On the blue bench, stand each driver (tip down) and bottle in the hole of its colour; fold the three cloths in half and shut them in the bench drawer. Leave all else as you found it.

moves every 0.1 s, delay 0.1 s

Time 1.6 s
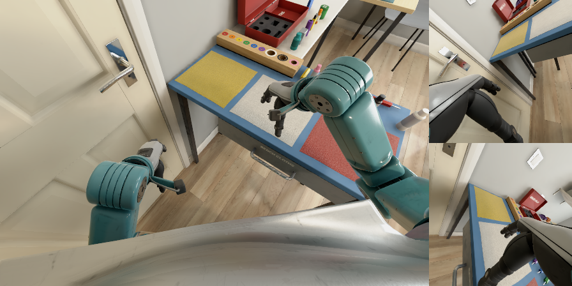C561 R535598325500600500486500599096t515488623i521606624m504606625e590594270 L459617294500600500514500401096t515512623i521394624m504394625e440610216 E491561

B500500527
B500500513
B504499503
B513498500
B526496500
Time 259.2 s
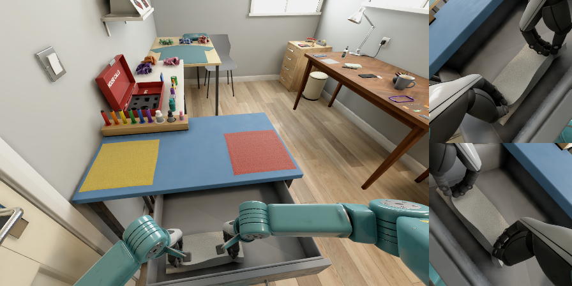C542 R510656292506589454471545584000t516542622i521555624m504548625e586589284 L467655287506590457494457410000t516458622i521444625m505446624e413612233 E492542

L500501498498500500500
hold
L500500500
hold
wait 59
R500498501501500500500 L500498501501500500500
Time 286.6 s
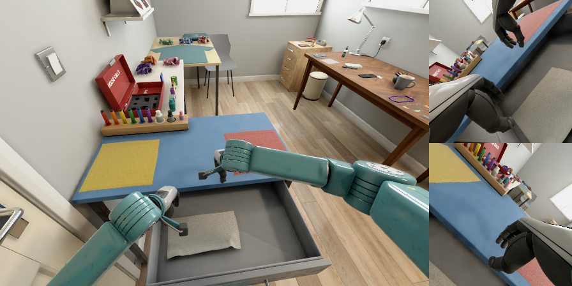C542 R501625347500600499485501599032t515524624i521571625m504571625e576577298 L464631313500600500496500400044t515483624i521423625m504423625e412609242 E492542

R490498549501507500500t500499500i500499500e468491511
R491498550501507500500t500502500i500497500m500498500
R491498548501506500500t500497500i500501500m500499500
R492499539501505500500
R494499528501504500500
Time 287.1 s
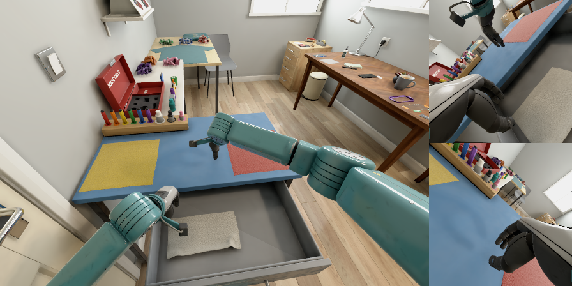C542 R496624372500600499497501600028t515526624i521569625m504569625e558572304 L464631313500600500496500400044t515483624i521423625m504423625e412609242 E492542

R497499515
R499500505
hold
hold
hold
Le508504495
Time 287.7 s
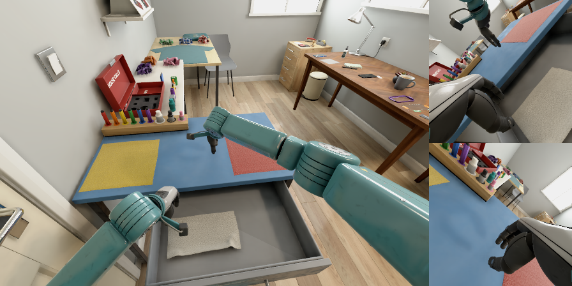C542 R495624378500600500499500600030t515524624i521570625m504569625e550570304 L464631313500600500496500400044t515483624i521423625m504423625e412609242 E492542

Le519510488
Le527513484
Le527511485
hold
hold
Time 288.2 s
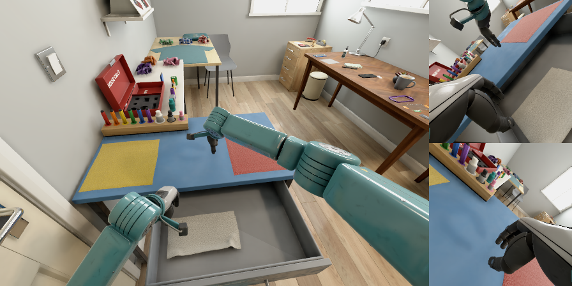C542 R495624378500600500499500600030t515524624i521570625m504569625e550570304 L464631313501600500495500400044t515483624i521423625m504423625e421613237 E492542

hold
hold
B501501505
B503502518
B507504535
B511507550
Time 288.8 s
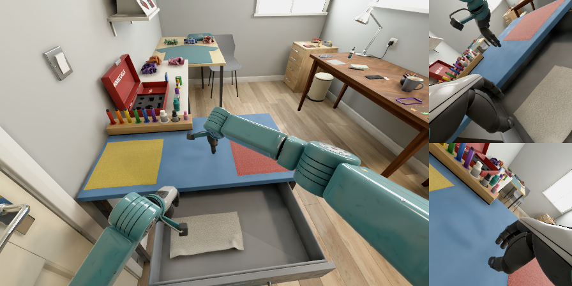C542 R495624378500600500499500600030t515524624i521570625m504569625e551570304 L464631313500600500496500400044t515483624i521423625m504423625e422614237 E492542

B513509560
B514509565
B514509565
B513508560
B510507549
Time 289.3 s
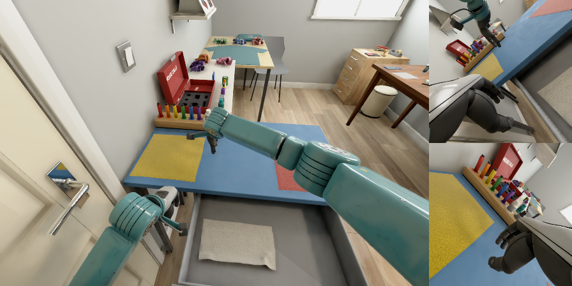C542 R495624378500600500499500600030t515524624i521570625m504569625e553570302 L464631313500600500496500400044t515483624i521423625m504423625e423614237 E492542

B507505535
B504502518
hold
hold
hold
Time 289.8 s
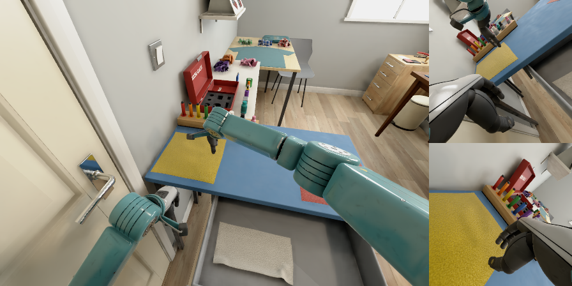C542 R495624378500600500499500600030t515524624i521570625m504569625e550570304 L464631313500600500496500400044t515483624i521423625m504423625e422614236 E492542

hold
hold
hold
hold
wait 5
R501505501500502500500t500499500m500501500
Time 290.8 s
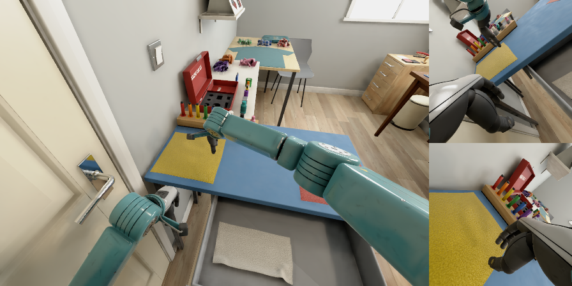C542 R495624378500600500499500600030t515524624i521570625m504569625e550570304 L464631313500600500496500400044t515483624i521423625m504423625e422614236 E492542

R501511501500504500500
R501514501
R501513501
R501511501
R500510501
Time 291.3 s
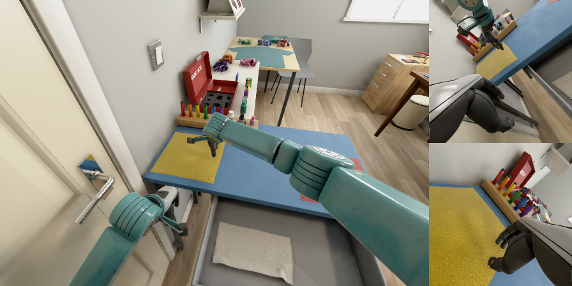C542 R495629378500600500503500600031t515523624i521570625m504570625e548571304 L464631313500600500496500400044t515483624i521423625m504423625e422614236 E492542

R500508500
R500506500
R500504500
R500503500
R500503500
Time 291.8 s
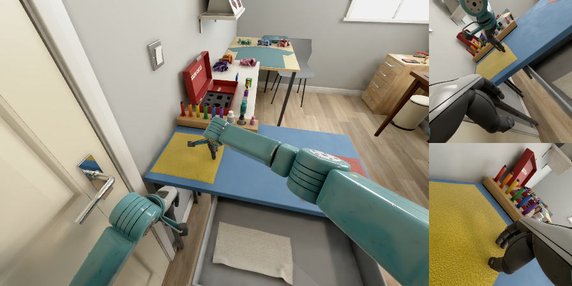C542 R495632378500600500503500600031t515523624i521570625m504570625e547573303 L464631313500600500496500400044t515483624i521423625m504423625e422614236 E492542

hold
Ri500501500
Rt500500501
hold
Rt500502500i500499500m500499500
Rt501505499i500496500m500498500
R501503500500501500500t501508498i500494499m500497499
Rt501511498i500493499m500496499
Rt501515497i500490498m500495499
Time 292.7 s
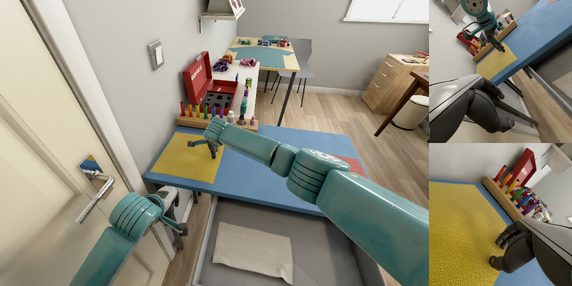C542 R495633379500600500503500600022t516530623i521567625m504567624e546573303 L464631313500600500496500400044t515483624i521423625m504423625e422614236 E492542

Rt501513496i499489497m500495499
Rt501510497i499490497m500495499
Ri500493498m500496499
Rt499490505i501505503m500499502
Rt499491504i501506503m500502502
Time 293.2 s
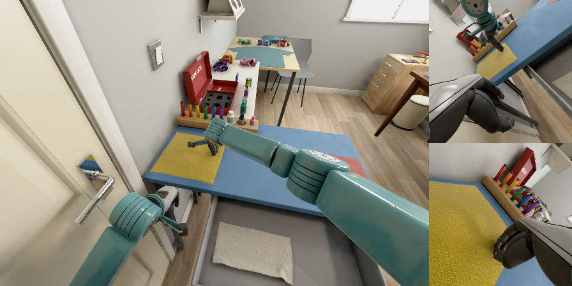C542 R495633378500600500503500600003t516541621i521557623m504561623e546573303 L464631313500600500496500400044t515483624i521423625m504423625e422614236 E492542

Rt499490504m500502502
Rm500501501
Rt499496501i500501501m500499500
Rt499500500
Rt500504499i500498500
Rt500507498i500496499m500498499
Rt501508498i500495498m500497499
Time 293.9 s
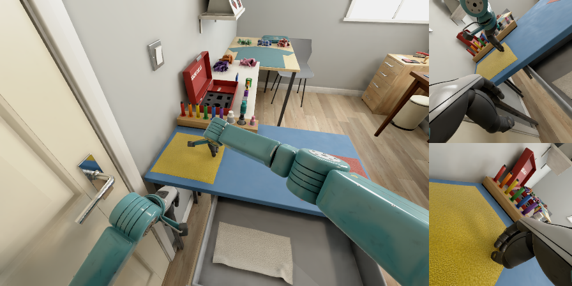C542 R495633379500600500503500600009t516536623i521559625m504561625e546573303 L464631313500600500496500400044t515483624i521423625m504423625e422614236 E492542

Rt501512496i499491497m500496499
Rt501511496i499491497m501496499
Rt499492503i500503501m500501501
Rt499494504i500500502m500498502
hold
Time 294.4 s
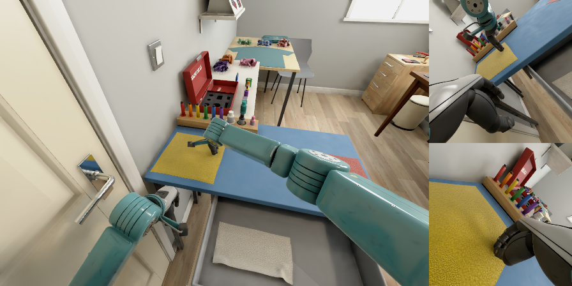C542 R495633379500600500503500600000t516545621i521556624m504557624e546573303 L464631313500600500496500400044t515483624i521423625m504423625e422614236 E492542

Rt500500502i500498501m500497501
Rt500503501i501495500m500495500
Rt500505500m500494500
Rt500505500i500494500m500494500
Ri500494499m500494500
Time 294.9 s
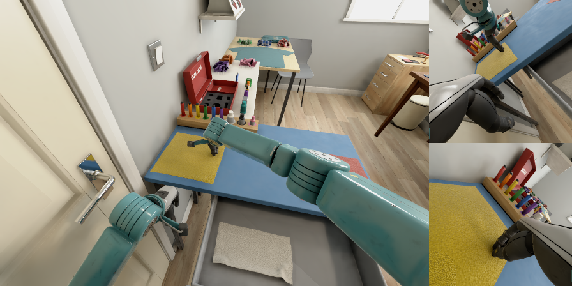C542 R495632379500600500503500600000t515543625i522553626m504553626e546573303 L464631313500600500496500400044t515483624i521423625m504423625e422614236 E492542

Rt500506498i499495498m500498499
Rt501516494i498488495m500494497
Rt503524491i498484493m501492496
Ri498484493
Rt503523491
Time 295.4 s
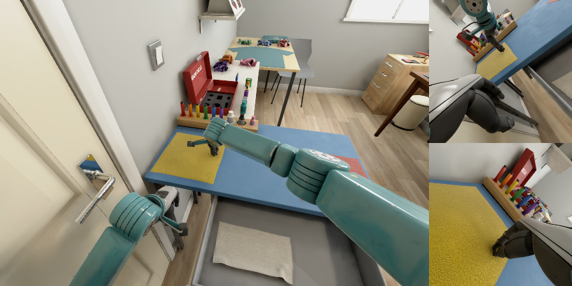C542 R495632378500600500503500600000t514544625i520551626m504548625e546573303 L464631313500600500496500400044t515483624i521423625m504423625e422614236 E492542

hold
Ri495486494
Ri495488495
Rt502522491m500493496
hold
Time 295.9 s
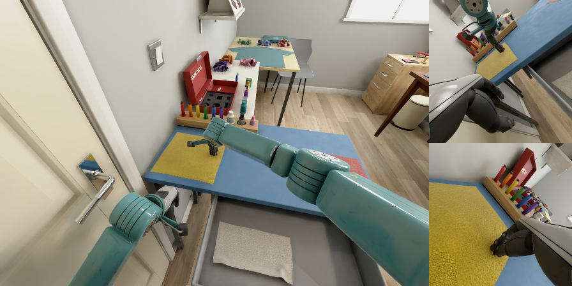C542 R495633378500600500503500600000t515546625i526546624m505547625e546573303 L464631313500600500496500400044t515483624i521423625m504423625e422614236 E492542

hold
R507503499
R514503498
R522502496
R528502495
R530502495
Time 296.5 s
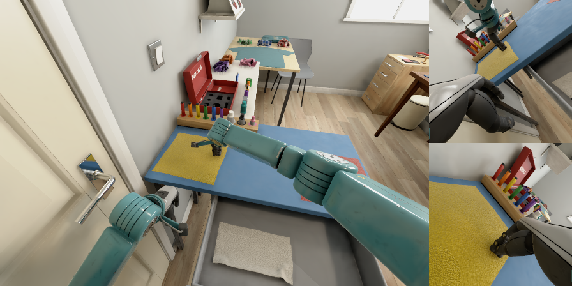C542 R500633377500600500503500600000t515548624i526546624m504547625e552574303 L464631313500600500496500400044t515483624i521423625m504423625e422614236 E492542

R530502494
R530502494e531501496
R529502495e529499496
R519502497
R508502498
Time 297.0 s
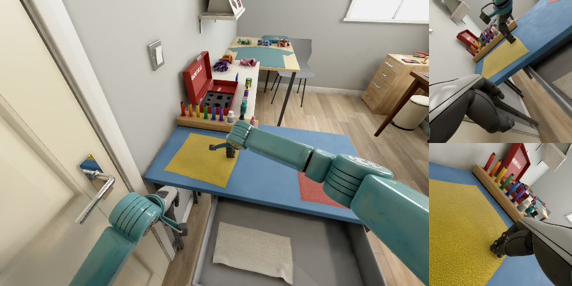C542 R514633374500600500503500600000t515549624i526546624m504547625e568575301 L464631313500600500496500400044t515483624i521423625m504423625e422614236 E492542

hold
R502502500
hold
R501501500
R500498500
R499495499500501500500t502515494i494492497m501496498
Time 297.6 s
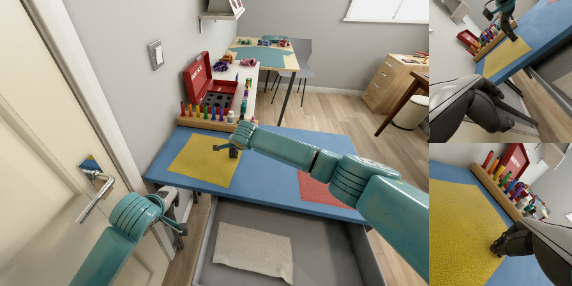C542 R515632374500600500503500600000t515549624i526546624m504546625e569575300 L464631313500600500496500400044t515483624i521423625m504423625e422614236 E492542

R497492496500503500500t501501498i496501499m500507500
R495492491500505500500t501496500i497502500m500504500
R492495487500506500500t502488501i500508501m500511502
R492499486500506500500t502492501i499504500m500503501
R493501487500505500500t502488501i500509500m500508501
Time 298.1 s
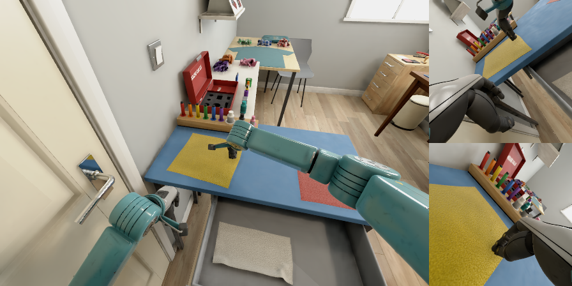C542 R513630370500600500511500599000t513547623i522549625m504551624e569575300 L464631313500600500496500400044t515483624i521423625m504423625e422614236 E492542

R496502490500504500500t502484501i501514500m500508500
R498501495t502481501i501520500m500515500
Rt501481500i500520500m500514500
R500500500t501482500i499520500m500515500
Rt501482500i499519500m500516500
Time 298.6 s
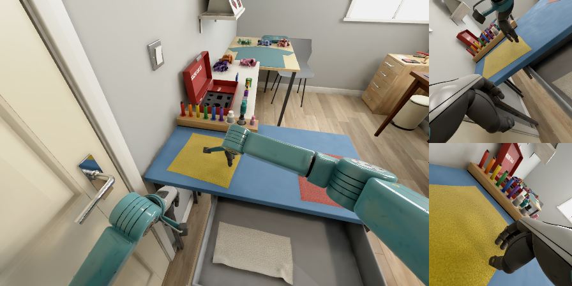C542 R511630366500600500515500599037t515520624i522574625m504571625e568577300 L464631313500600500496500400044t515483624i521423625m504423625e422614236 E492542

Rt500486500i499514500m500516500
Rt500492500
hold
hold
R500503500
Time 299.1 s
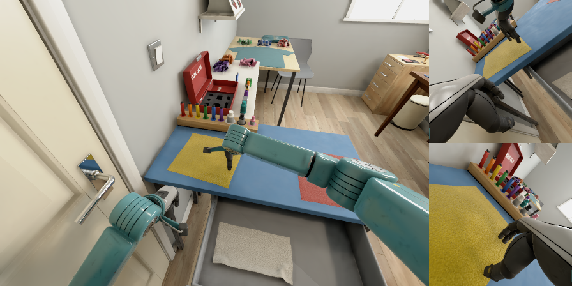C542 R511630366500600500515500599065t515506624i521587625m504587625e568577300 L464631313500600500496500400044t515483624i521423625m504423625e422614236 E492542

R500506500
R500507499
R500506500
R500504500
R499502500
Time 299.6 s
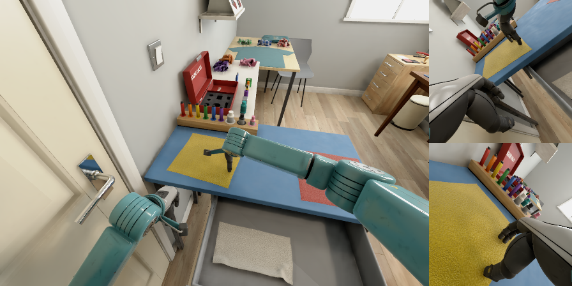C542 R512632366500600500515500599066t515506624i521587625m504586625e568578299 L464631313500600500496500400044t515483624i521423625m504423625e422614236 E492542

hold
Rm501501500
R500502500
Rm501502501
hold
Rt500504500i500498500m500499500
Rt500508500i500495500m500498500
Rt501510500i500494500m500497500
hold
Rt501512500i500494500m500495500
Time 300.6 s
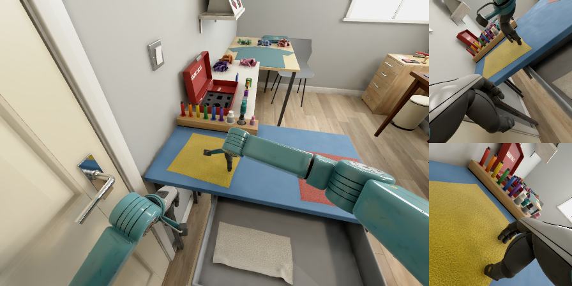C542 R512632366500600500515500599060t515510624i521583625m504586625e568578299 L464631313500600500496500400044t515483624i521423625m504423625e422614236 E492542

Rt500509500
R500503500t501511499i500493500m500494500
hold
Rt501510499i500495500m500496500
Rt500506500m500496500
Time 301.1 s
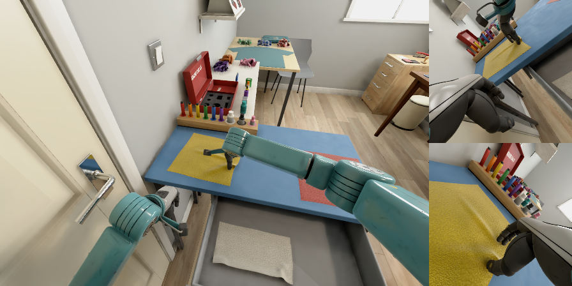C542 R511632367500600500515500599045t516518624i521577625m504580625e568578299 L464631313500600500496500400044t515483624i521423625m504423625e422614236 E492542

Rt500503500
Rt500501500i500498500
Rt500499500i500499500
Rt500498500m500499500
hold
Rt499497501
Rm500499500
hold
Rt499496501
Ri501500500
R500502499
R500499499t499495500
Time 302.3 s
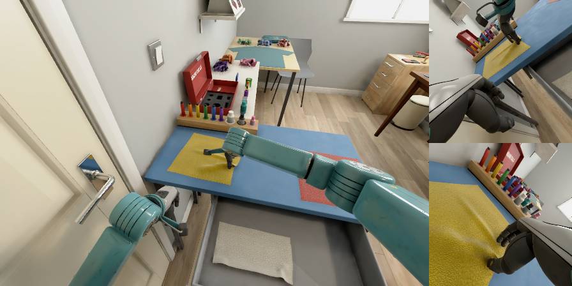C542 R511632367500600500515500599040t515520625i521575625m504575625e568578299 L464631313500600500496500400044t515483624i521423625m504423625e422614236 E492542

R500495499
R500490502t499496500i499500500
R500488505t500501500
R500493511
R500499516
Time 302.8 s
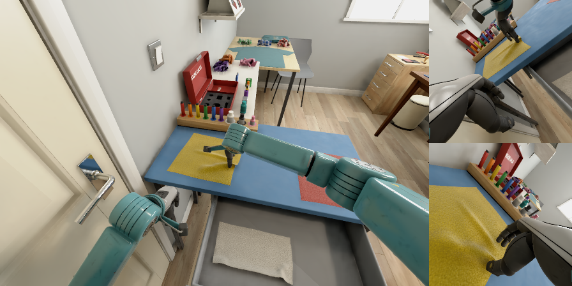C542 R511629367500600500515500599045t515516625i521575625m504575625e568577300 L464631313500600500496500400044t515483624i521423625m504423625e422614236 E492542

R499504515t500502500
R499507510
R499508504
R500508501
R500507500
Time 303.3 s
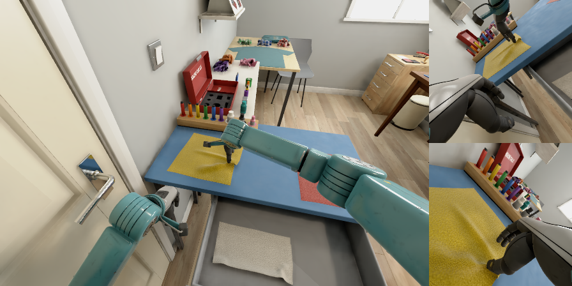C542 R511631373500600500515500599042t515518625i521575625m504575625e564576301 L464631313500600500496500400044t515483624i521423625m504423625e422614236 E492542

R500505500
hold
R501504500
hold
Rt501500499
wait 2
Rt501501500
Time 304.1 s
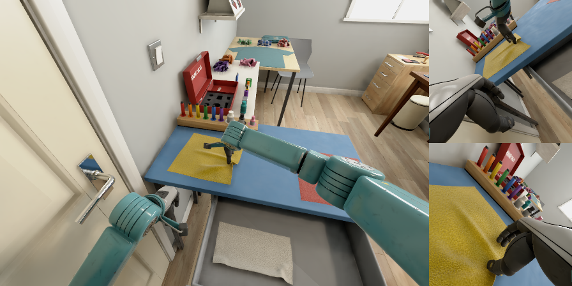C542 R511632373500600500515500599043t515517624i521575625m504575625e563577301 L464631313500600500496500400044t515483624i521423625m504423625e422614236 E492542

Ri500499500
Rt501507500i500495500m500498500
Rt501513498i500491498m500496499
Rt502517497i500489498m500494499
hold
Rt501512498i500495499m500496499
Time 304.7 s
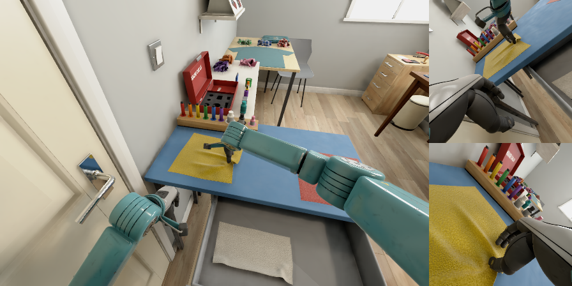C542 R511633373500600500515500599026t515527623i521566624m504571624e563577301 L464631313500600500496500400044t515483624i521423625m504423625e422614236 E492542

Rt500505500i500498500m500497500
Rt499499501
Rt499496502i500501501
hold
Rt500496501i500503501m500499501
Rt499493502i500504502
Rt499492502i500505502
Rt499497502i500502501m500498501
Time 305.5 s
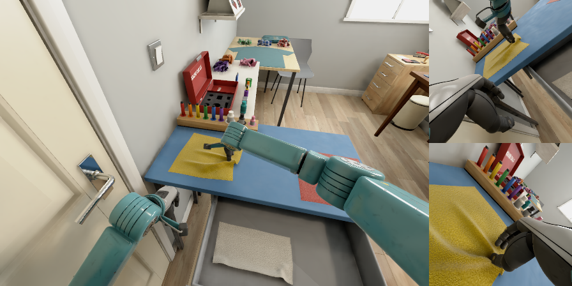C542 R511633374500600501515499599020t516531623i521564625m504568625e563577301 L464631313500600500496500400044t515483624i521423625m504423625e422614236 E492542

Rt500501500i500499500m500499500
Rt500506499i500496499m500498499
R500503499t500508498i500494499m500497499
Rt500505499i500496499
Rt500503500i500499500m500499500
Rt500501500
Rt501500500i500501500
hold
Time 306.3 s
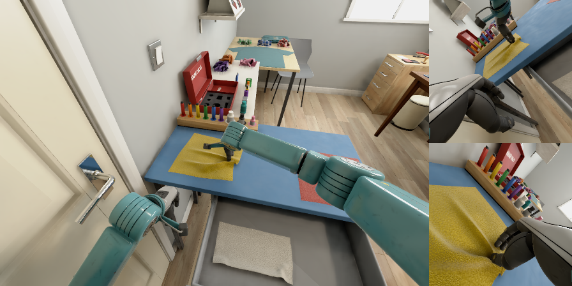C542 R511633373500600500515500599016t515532624i521561625m504565625e563577301 L464631313500600500496500400044t515483624i521423625m504423625e422614236 E492542

hold
Rt500503499i500499500m500499500
Rt501507499i500496500m500498500
Rt501513496i500493498m500496499
Rt502517495i500490497m500495499
Ri500490497m500495499
Rt501506498i500494498
Rt501508497i499493497m500497499
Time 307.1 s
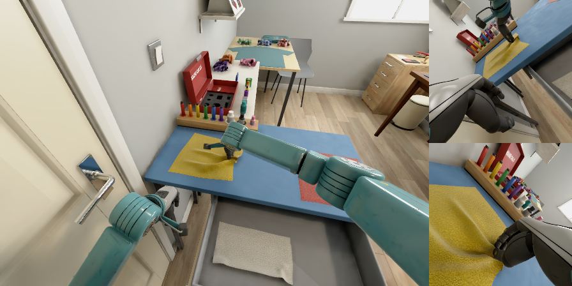C542 R511633373500600500515500599000t516543621i521556624m504560624e563577301 L464631313500600500496500400044t515483624i521423625m504423625e422614236 E492542

Rt501509497i499492497m500497499
hold
hold
Rt501509496i500491497m500498499
Ri500490497m500497499
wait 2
Rt501510496
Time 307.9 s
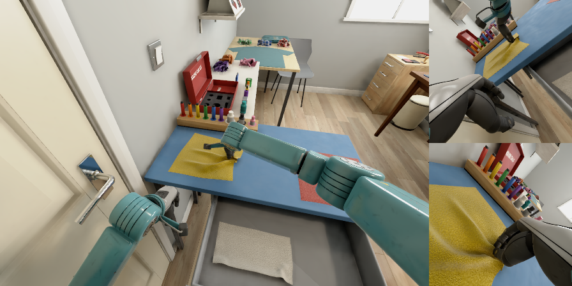C542 R511633373500600500515500599000t516544621i521556624m504557623e563577301 L464631313500600500496500400044t515483624i521423625m504423625e422614236 E492542

hold
R500501499t501511496i499490496
R501499499e503496501
R504498499
R507496499m500497499
R511496497
R516497496500499500500
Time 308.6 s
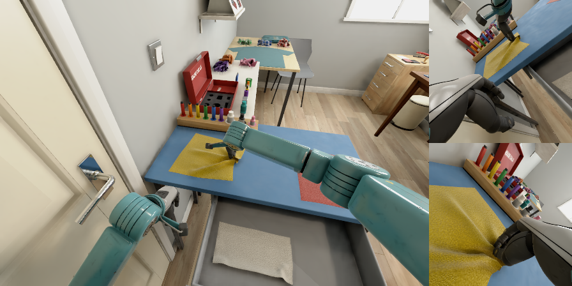C542 R514631373500600500515500599000t516544622i521556624m504556623e567576301 L464631313500600500496500400044t515483624i521423625m504423625e422614236 E492542

R523498494
R528499493500498500500
R530499493
R530500493499498500500
R530500493499498500500
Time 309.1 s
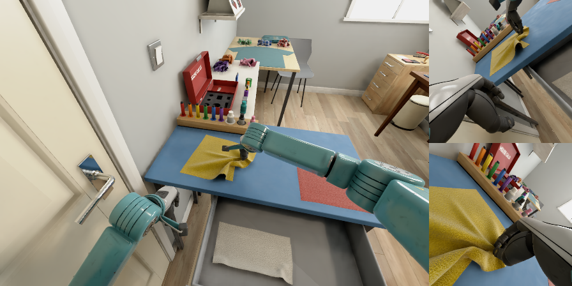C542 R526631369500600500513500599000t516544622i521556624m504556623e578576298 L464631313500600500496500400044t515483624i521423625m504423625e422614236 E492542

R531500493500498500500e529495490
R531500493e528493489
R531500493500499500500
R530501492499498500500
R531500492499498500500
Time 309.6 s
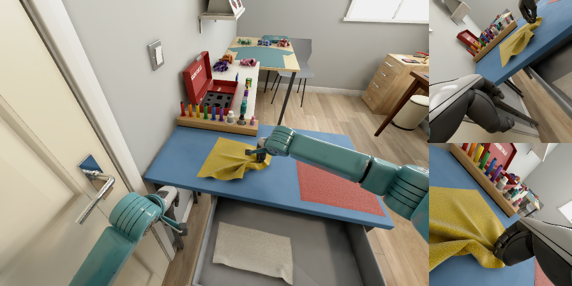C542 R544631365500600500509500600000t516544622i521556624m504556623e595573290 L464631313500600500496500400044t515483624i521423625m504423625e422614236 E492542

R531500493500498500500
R531500493500498500500
R530500493
R529500493499499500500
R524500494500498500500
